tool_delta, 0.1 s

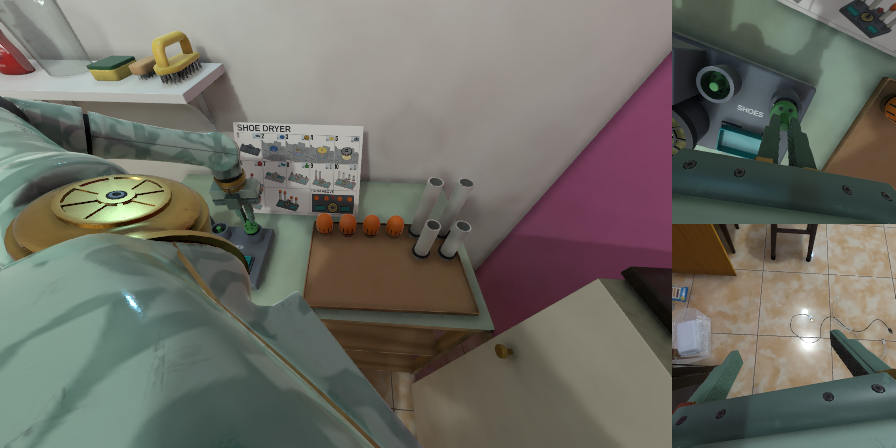R 95 875 -595, -4 81 -59, -97 -16 -16, 110. L -249 481 444, 0 100 0, 100 0 7, 11. Base. Head 50 49. Camera 1391, 0 75 66, 100 0 0

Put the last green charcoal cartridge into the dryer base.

R500500500 L500502502500501500489 B500500500
